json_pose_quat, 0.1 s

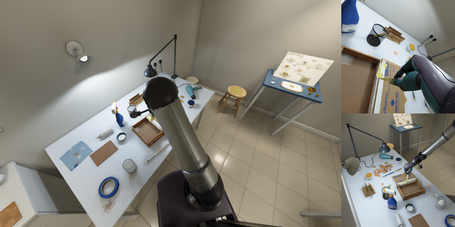R 616 153 167, 6 -10 -99, 97 24 4, 0, tips 14 40 125, 16 52 126, 6 45 63, -10 43 56, -22 42 51. Base. Camera 19 139 849, 64 -14 -76, -21 -98 0
{"arm": {"position": [0.616, 0.153, 0.167], "rotation": [0.055, 0.617, 0.785, -0.019], "gripper": 0.000, "thumb": [0.014, 0.040, 0.125], "index": [0.016, 0.052, 0.126], "middle": [0.006, 0.045, 0.063], "ring": [-0.010, 0.043, 0.056], "little": [-0.022, 0.042, 0.051]}, "base": [0.000, 0.000, 0.000]}

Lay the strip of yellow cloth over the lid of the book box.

{"arm": {"position": [0.607, 0.146, 0.156], "rotation": [0.055, 0.611, 0.790, -0.022], "thumb": [0.016, 0.051, 0.121], "index": [0.018, 0.041, 0.121], "little": [-0.021, 0.042, 0.051]}}
